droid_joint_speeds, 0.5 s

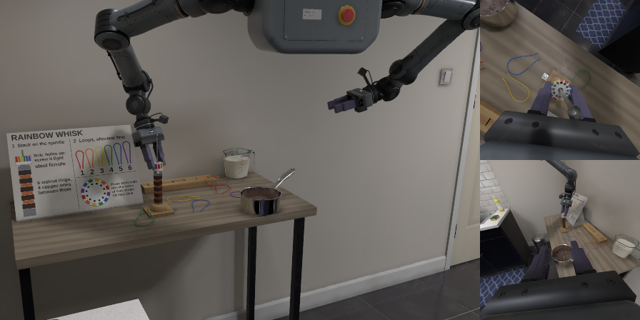R joints 63 88 -113 115 -10 47 -152, 288 -250 362, 7 96 -29, 100 -5 7, 43. L joints 64 52 -103 76 -68 12 144, 367 366 173, -34 -22 -91, -53 85 0, 35. Torso joints 675. Base. Camera -1199 575 617, 92 -30 -26, -30 -95 2

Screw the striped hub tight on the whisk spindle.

[0.00, 0.00, 0.00, 0.00, 0.00, 0.00, 0.00, 0.55, 0.19, -0.33, -0.32, 0.02, -0.21, -0.31, -1.07, 1.00, 0.000, 0.000, 0.000, 0.000]
